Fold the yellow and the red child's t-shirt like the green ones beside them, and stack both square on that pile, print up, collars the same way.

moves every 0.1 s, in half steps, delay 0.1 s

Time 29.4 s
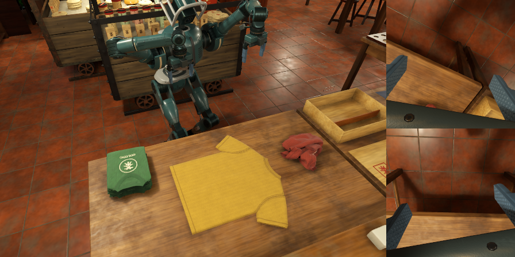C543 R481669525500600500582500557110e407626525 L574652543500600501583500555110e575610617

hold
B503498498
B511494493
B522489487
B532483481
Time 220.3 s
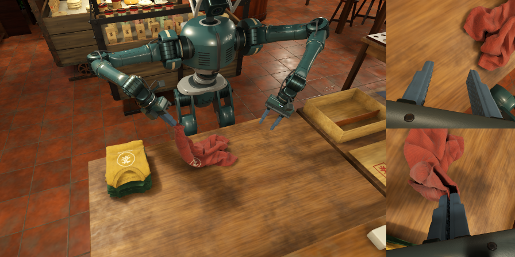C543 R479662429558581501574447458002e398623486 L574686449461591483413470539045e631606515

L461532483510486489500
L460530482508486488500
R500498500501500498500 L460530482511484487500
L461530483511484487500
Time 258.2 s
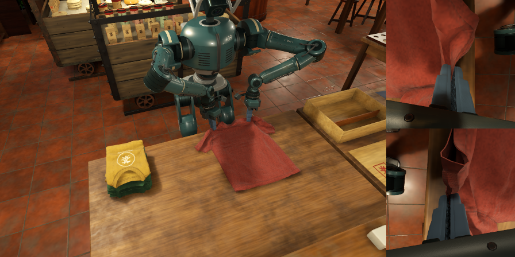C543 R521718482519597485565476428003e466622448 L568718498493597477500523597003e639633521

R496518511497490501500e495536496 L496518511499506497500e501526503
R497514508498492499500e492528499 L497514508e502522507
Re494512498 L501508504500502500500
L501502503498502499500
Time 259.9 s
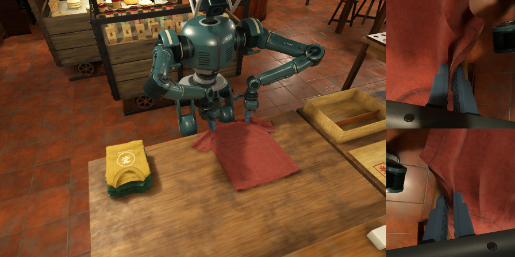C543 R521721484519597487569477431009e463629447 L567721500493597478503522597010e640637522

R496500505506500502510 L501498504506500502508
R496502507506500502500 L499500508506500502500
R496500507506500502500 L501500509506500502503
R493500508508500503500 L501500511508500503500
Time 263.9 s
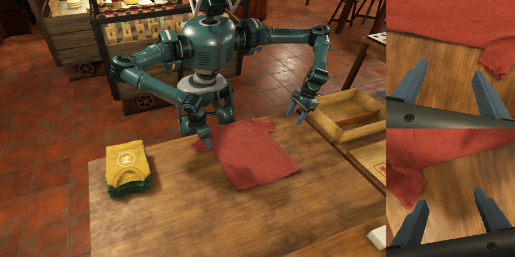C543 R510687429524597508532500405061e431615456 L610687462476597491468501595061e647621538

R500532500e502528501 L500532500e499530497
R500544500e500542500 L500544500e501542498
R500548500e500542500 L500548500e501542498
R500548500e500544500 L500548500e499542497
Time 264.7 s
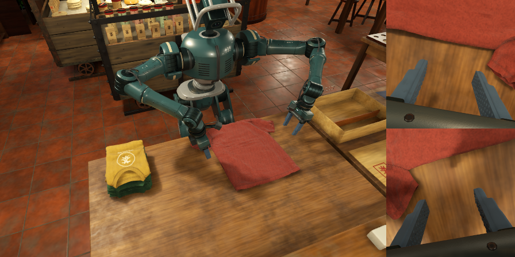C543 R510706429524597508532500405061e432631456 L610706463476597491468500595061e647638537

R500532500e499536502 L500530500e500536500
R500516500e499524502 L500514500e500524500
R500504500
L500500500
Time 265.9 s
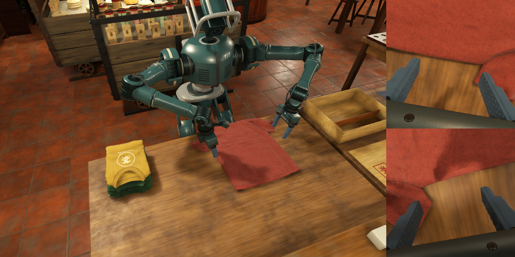C543 R521710442520598506532500405078e439634454 L596710467480598493468500595079e645641534

R544508557497498508500 L438508521503500492500
R540510549497500508508e558482490 L446510518504498493508e482486466
R533512541497500508500 L457512515504498493500
R525514532497498508506 L466514512503500492506
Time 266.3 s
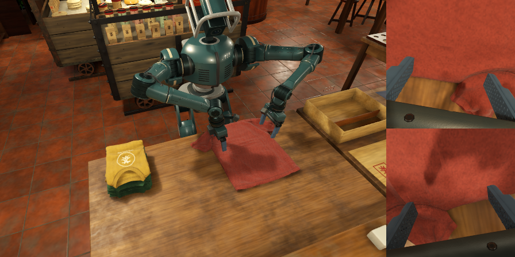C543 R529712453514599504533500405094e451630452 L584712472486599495467500594094e642639527

R515516520498500506500 L478514508503500492500
R509518511498500506500 L488516504504500495500
R503522503 L496520501
R502526501 L500528500
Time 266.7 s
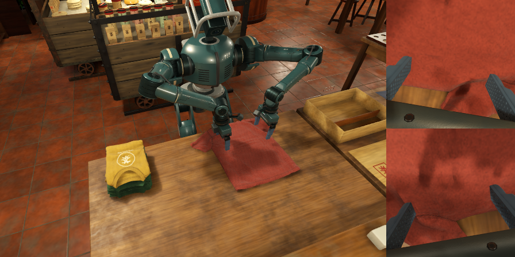C543 R531716456510599503533500406100e457631451 L581716473490599497467499594100e640639523

R501530498 L502532501
R501532498 L500532500
R498530499 L500528500
R500522500 L500520500
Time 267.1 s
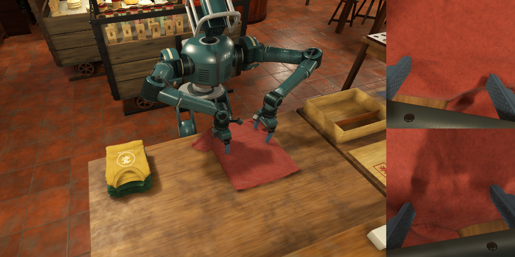C543 R531723456510599503533500406100e458634450 L581723473490599497467499594100e639642522

L500510500
R500502500 L500504500
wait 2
R500502500 L500502500
R500506500 L500504500
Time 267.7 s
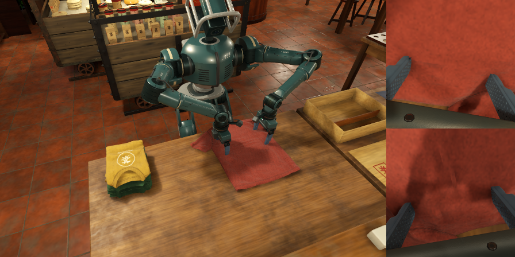C543 R531724456510599503533500406100e459635449 L581724473490599497467499594100e639643522

L500504500
hold
hold
R500506500 L500506500
R500508500 L500508500
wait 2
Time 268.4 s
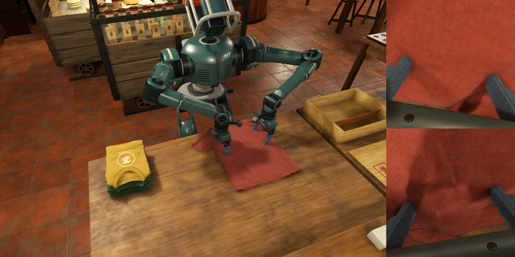C543 R531724456510599503533500406100e459635449 L581724473490599497467500594100e639643522

R500508500500502500500 L502508494500502500500
R501508498500506500500 L504506489500506500500
R503508499500510500500 L508506482500510500500
R503506497498512499500 L510506476500512500500
R503506497498514499500 L511506472500514500500
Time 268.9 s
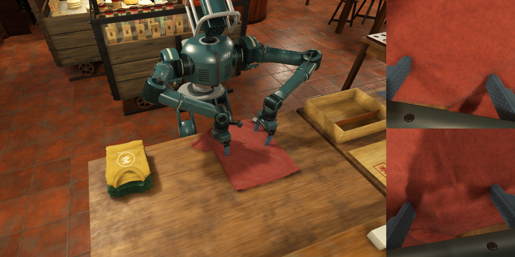C543 R532724456510599503528500404100e459635449 L582724469490599497473500596100e639644520

R506506496500516500500 L513506468500514500500e489500484
R508506496500516500500 L513506468500514500500
R506506496498516499500e510494501 L510504470500516500500
R506506496498516499500 L510504470500516500500
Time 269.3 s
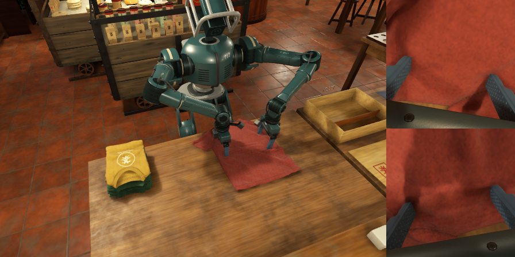C543 R533724455510599502517500401100e461635449 L585724463490599499484500599100e637644517

R508506496500516500500 L510504470500514500500
R509506497500516500500 L510504470500514500500
R508506496498516499500 L512504470500516500500
R509506497498516499500 L513504468500516500500
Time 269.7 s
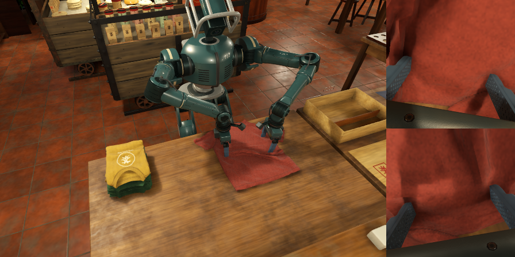C543 R534724455510600501507500400100e462634450 L587724458490599500493500600100e635645514

R509506497500514500500 L510504470500516500500
R511506497500514500500 L510504470500516500500
R511506497498516499500 L510504470500516500500
R513506498498516499500 L510504470500514500500
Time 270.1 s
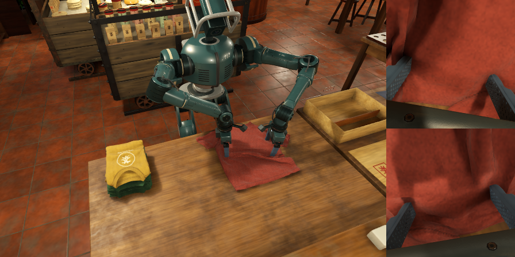C543 R536724454510600500496500400100e465634450 L589724451490599501505500600100e632646511

R513506498500516500500 L508504471500514500500
R514506496500516500500 L508504469500516500500
R514506496498516499500 L510504470500516500500
R514506496498516499500 L510504472500514500500
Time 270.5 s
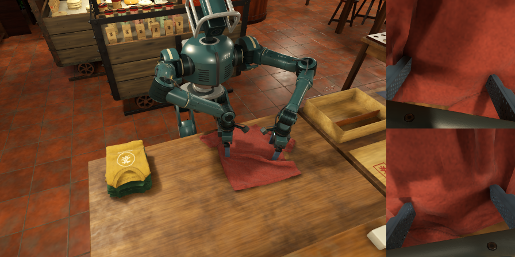C543 R539724454510600498483500401100e468634450 L591724444490599502517500599100e629648507

R514506496500516500500 L508504471500514500500
R516506497500516500500 L508504469500516500500
R516504495498516499500 L509504467500516500500
R516504495498514499500 L508504469500516500500
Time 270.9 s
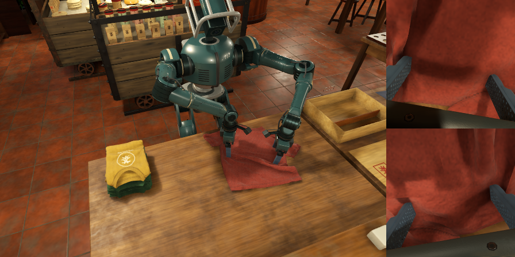C543 R542724453509600497474500404100e471634450 L592724439490599503526500597100e625650504

R518506496500514500500 L508504469500516500500
R518506498500516500500 L508504469500514500500
R518504498498516499500 L507504473500514500500
R517504499498516499500 L504502474500516500500
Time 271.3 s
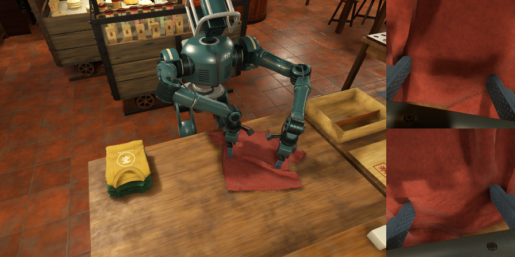C543 R545724453509600496463500407100e474634450 L594724432491599504536500593100e620652499

R519506500500514500500 L504502476500516500500
R516506501500514500500 L503504478500516500500
R515504505498516499500 L504504480500516500500
R516504508498516499500 L504502482500514500500
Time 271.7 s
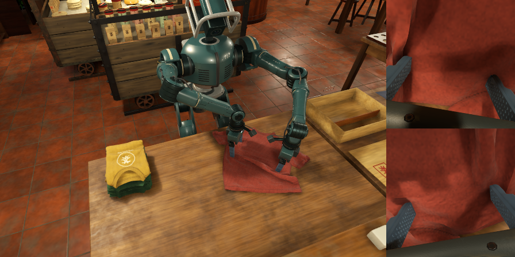C543 R549724453509600495453500411100e478635451 L595724428491599505547500588100e615653496

R519506506500516500500e523496506 L501502484500514500500
R519506506500516500500 L501504484500514500500
R516504508500514500500 L501502485500516500500
R516504510500514500500 L501502485500516500500
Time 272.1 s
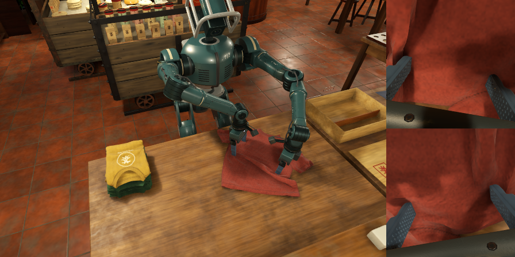C543 R552724455508599494444500417100e482634452 L595724424492599506556500583100e610655493

R518506510500516500500 L498504487500514500500
R518504510500516500500 L499502489500514500500
R518504510500516500500 L499502489500514500500
R520504511500516500500 L499504491500516500500
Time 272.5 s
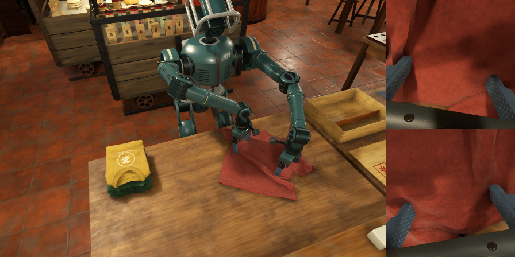C543 R556724457508599493434500425100e486634453 L595724421492599507566500575100e606656491

R520504511500514500500 L498502493500516500500
R519504513500514500500 L498502493500514500500
R519504513500516500500 L497504491500514500500
R519504513500516500500 L496502492500514500500
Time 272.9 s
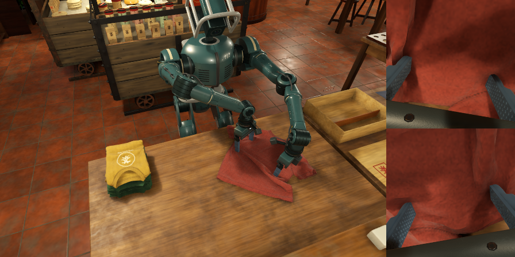C543 R560724459507599493427500432100e491634454 L595724420493599508573500568100e601657489

R519504513500514500500 L497502495500514500500
R519504513500514500500 L497504495498516499500
R519504513500516500500 L496502494498516499500
R520504511500516500500 L496502494500516500500
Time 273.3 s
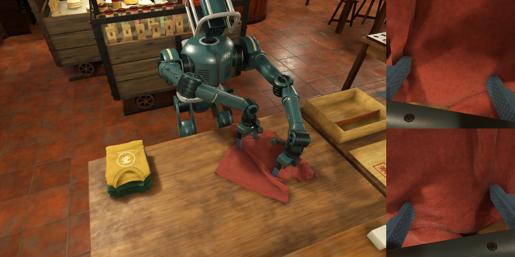C543 R564724462506599492419500441100e495634456 L594724419494600508581500558100e599657488

R520504511500516500500 L497504495500514500500
R520504511500516500500 L497502497500514500500
R521504511500514500500 L497502497500514500500
R520504509500514500500 L497504497500514500500
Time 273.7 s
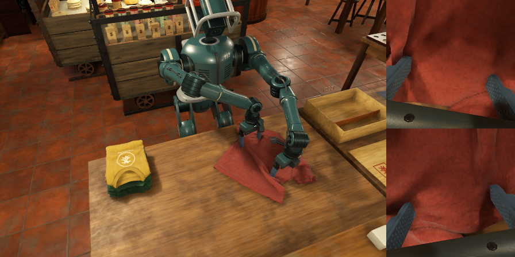C543 R568724464505599491413500451100e499635458 L593724418495599509587500549100e595658487

R522504510500516500500 L495502496500516500500
R522504510500516500500 L497502497500516500500
R522504510500514500500 L495504496500516500500
R520504509500514500500 L497502497500514500500
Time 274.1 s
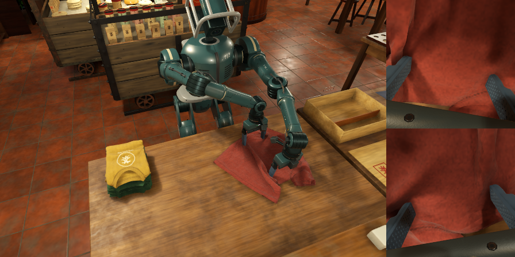C543 R572724465504599490409500460100e504635460 L593724417496600509592500540100e592659486

R518504508500514500500 L496502499500512500500
R515504507502510501500
R513504506502508501500
R508504503
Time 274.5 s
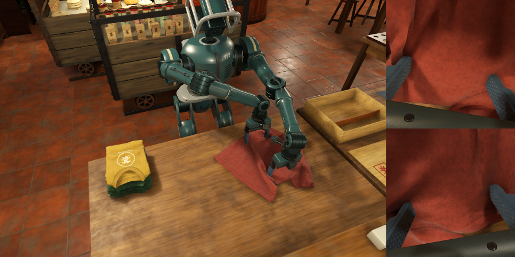C543 R576724467503600490405500468100e507636462 L592724417497600509594500534100e591659486

hold
hold
hold
R499498502497498497500
R499490502496498494500
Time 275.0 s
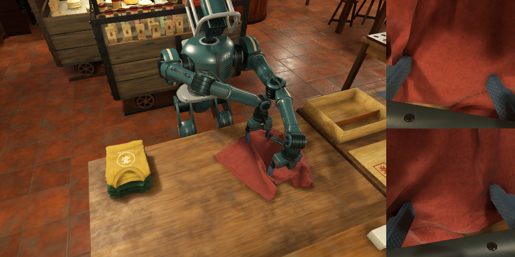C543 R576724467503599490405500469100e507636462 L592724417497600509594500534100e591659486

R497480501495498490500
R497472501494496487500
R494468500492494487500
R492470497492494485500
